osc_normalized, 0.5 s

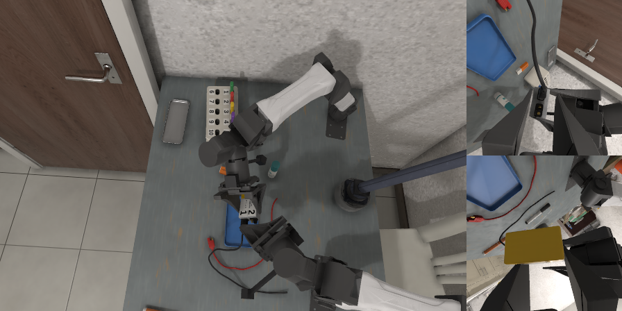R 316 148 171, -32 81 -50, -90 -8 44, 51. L 315 208 179, 61 -65 -46, 51 -13 85, 36. Camera 351 350 988, 4 -39 -92, -98 -19 4

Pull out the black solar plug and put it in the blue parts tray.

[0.000, 0.000, 0.000, 0.000, 0.000, 0.000, -0.09, 0.059, -0.053, -0.067, -0.014, 0.021, -0.005, 0.04]
